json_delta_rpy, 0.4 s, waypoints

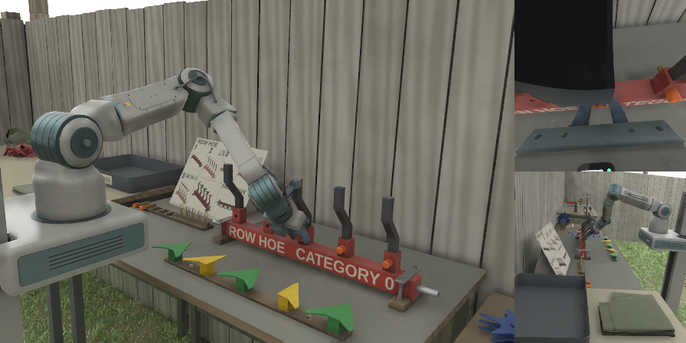R 587 -248 99, 70 0 -71, -1 -100 0, 32. Base. Camera -414 -930 552, 75 63 -22, 65 -76 2

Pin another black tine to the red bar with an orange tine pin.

{"arm": {"position": {"x": -19.7, "y": 4.3, "z": 7.8}, "rotation": {"roll": 0.0, "pitch": 0.0, "yaw": 0.1}, "grip": 0.30}, "base": {"forward": 0.1, "left": 0.0, "turn_left": 0.0}}
